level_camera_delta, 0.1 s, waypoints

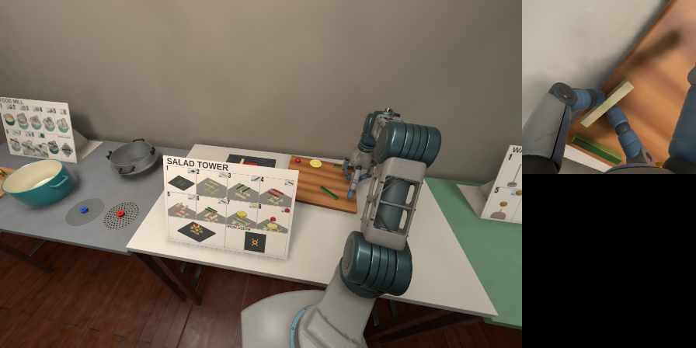R 395 631 609, 0 100 0, -92 0 40, 11, tips 0 -21 158, 124 0 138, 0 9 158, -124 0 138. Base. Camera 669, 0 71 71, 100 0 0

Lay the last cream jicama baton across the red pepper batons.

R501501501500500500489t500504499i498500502m500497498r501500501 B500500500
